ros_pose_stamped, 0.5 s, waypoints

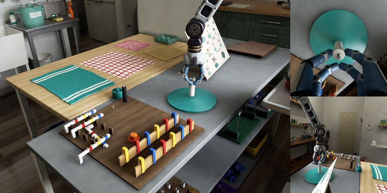R 644 209 973, -1 0 -100, -78 -62 1, 25, tips 18 -20 147, 18 21 147, -18 7 143, -18 -7 142. Base. Camera 77 1132 1499, 60 -63 -49, -74 -67 -4
pose: {position: {x: 0.6436, y: 0.2086, z: 0.9734}, orientation: {x: 0.901, y: -0.434, z: -0.004, w: 0.001}}
gripper: {position: 0.0251}
thumb: {thumb_x: 0.0181, thumb_y: -0.0200, thumb_z: 0.1469}
index: {index_x: 0.0184, index_y: 0.0211, index_z: 0.1473}
middle: {middle_x: -0.0184, middle_y: 0.0072, middle_z: 0.1425}
ring: {ring_x: -0.0184, ring_y: -0.0070, ring_z: 0.1424}
base: {forward: 0.0000, left: 0.0000, turn_left: 0.000}

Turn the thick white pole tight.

pose: {position: {x: 0.6375, y: 0.1979, z: 0.9737}, orientation: {x: 0.995, y: -0.097, z: -0.006, w: 0.001}}
gripper: {position: 0.0415}
thumb: {thumb_x: 0.0181, thumb_y: -0.0286, thumb_z: 0.1467}
index: {index_x: 0.0184, index_y: 0.0289, index_z: 0.1470}
middle: {middle_x: -0.0184, middle_y: 0.0240, middle_z: 0.1457}
ring: {ring_x: -0.0184, ring_y: -0.0238, ring_z: 0.1455}
